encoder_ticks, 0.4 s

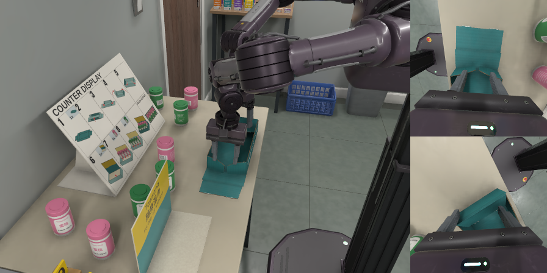R joints 81 28 -109 92 -67 -3 93, 433 -102 49, -8 5 -100, -87 48 9, 90. L joints 86 34 -114 100 -64 -8 64, 435 140 60, 1 0 -100, 100 -3 1, 53. Torso joints 842. Base. Camera 295 965 712, 20 -80 -57, -97 -24 0
2973,2371,806,3100,1290,2010,3103,90,3030,2434,749,3190,1318,1952,2772,53,842,0,0,2048

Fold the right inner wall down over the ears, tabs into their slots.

2975,2362,792,3129,1295,1941,3121,90,3019,2428,743,3177,1327,1953,2765,54,841,0,0,2048
